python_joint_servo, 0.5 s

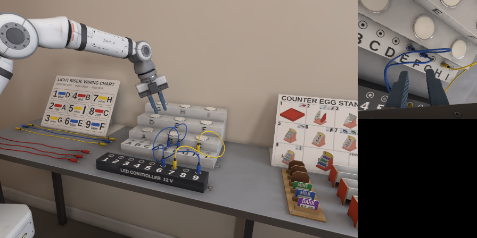R joints -46 27 74 -10 61 -55, 542 446 208, 33 13 -93, 91 22 35, 25. Torso joints 314. Base. Camera 584 -418 427, 4 96 -29, 100 -3 3
arm.servo_j([-0.796, 0.464, 1.285, -0.169, 1.064, -0.961])
arm.gripper.move(0.025)
torso.move(0.314)
base.move(0.000, 0.000, 0.000)

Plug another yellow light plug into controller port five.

arm.servo_j([-1.114, 0.471, 1.389, -0.560, 1.230, -0.858])
